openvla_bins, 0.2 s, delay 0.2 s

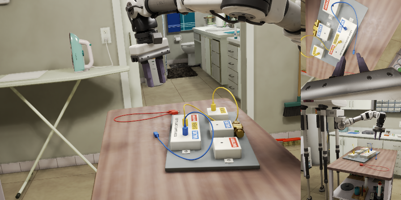R 18 -58 990, 21 94 27, -81 32 -49, 33. Base. Camera 420, -9 -96 -27

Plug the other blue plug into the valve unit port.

128 152 137 153 139 137 77 128 128 128
